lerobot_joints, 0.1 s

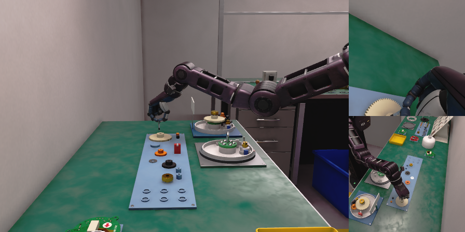R joints 53 22 -2 57 10 -75 9, 661 -352 67, 0 0 -100, 94 -34 0, 0, tips 14 31 90, 16 44 91, 6 38 54, -8 35 49, -18 33 45. Torso joints 594. Base. Camera 445 591 332, 16 -96 -24, -99 -16 -1
{"j1.pos": 53.3, "j2.pos": 21.9, "j3.pos": -2.3, "j4.pos": 57.0, "j5.pos": 10.4, "j6.pos": -74.6, "j7.pos": 8.7, "grip.pos": 0, "thumb_x.pos": 14.4, "thumb_y.pos": 30.8, "thumb_z.pos": 90.2, "index_x.pos": 16.0, "index_y.pos": 44.3, "index_z.pos": 91.2, "middle_x.pos": 5.8, "middle_y.pos": 37.6, "middle_z.pos": 53.8, "ring_x.pos": -8.3, "ring_y.pos": 34.7, "ring_z.pos": 48.6, "little_x.pos": -18.0, "little_y.pos": 33.2, "little_z.pos": 44.5, "t1.pos": 594.5, "forward.pos": 0.0, "left.pos": 0.0, "turn_left.pos": 0.0}

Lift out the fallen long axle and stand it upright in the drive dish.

{"j1.pos": 51.6, "j2.pos": 22.4, "j3.pos": -2.0, "j4.pos": 60.8, "j5.pos": 11.1, "j6.pos": -76.6, "j7.pos": 8.2, "grip.pos": 0, "thumb_x.pos": 15.5, "thumb_y.pos": 34.6, "thumb_z.pos": 89.0, "index_x.pos": 16.6, "index_y.pos": 41.0, "index_z.pos": 89.2, "middle_x.pos": 5.8, "middle_y.pos": 37.6, "middle_z.pos": 53.9, "ring_x.pos": -8.4, "ring_y.pos": 34.8, "ring_z.pos": 48.2, "little_x.pos": -17.6, "little_y.pos": 33.3, "little_z.pos": 44.6, "t1.pos": 594.4, "forward.pos": 0.0, "left.pos": 0.1, "turn_left.pos": 0.0}
